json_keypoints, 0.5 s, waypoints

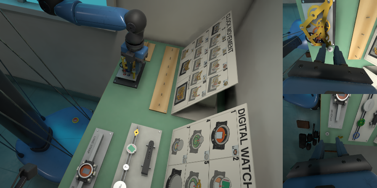R 266 -504 984, 6 0 -100, 100 -1 6, 38. L 508 21 955, 0 0 -100, 87 -50 0, 27. Base. Camera 478 -520 1520, 8 58 -81, 100 -6 5
{"right": {"points": [257.8, -503.7, 1103.3, 236.5, -503.4, 981.7, 294.6, -503.9, 985.4]}, "left": {"points": [508.0, 20.2, 1075.2, 528.8, 9.0, 955.2, 487.8, 32.6, 955.3]}, "base": [0.0, 0.0, 0.000]}

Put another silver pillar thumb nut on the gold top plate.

{"right": {"points": [260.3, -507.5, 1026.2, 230.8, -509.7, 906.3, 288.8, -505.3, 906.1]}, "left": {"points": [508.8, 20.1, 1074.6, 529.5, 8.9, 954.6, 488.5, 32.4, 954.7]}, "base": [0.1, -0.1, 0.000]}
